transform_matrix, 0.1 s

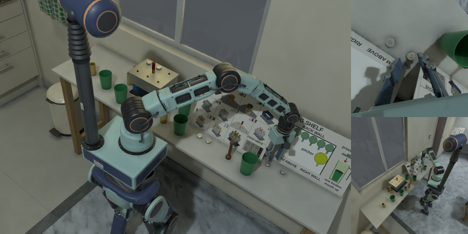R 467 -459 66, 0 1 -100, -76 65 1, 47. Base. Camera -721 -611 1308, 63 37 -69, 56 -83 6
matrix: -0.655 -0.756 -0.003 0.467 -0.756 0.655 0.007 -0.459 -0.004 0.007 -1.000 0.066; gripper: 0.047
base: 0.000 0.000 0.000

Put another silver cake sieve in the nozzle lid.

matrix: -0.655 -0.756 -0.009 0.466 -0.756 0.655 0.001 -0.455 0.005 0.008 -1.000 0.042
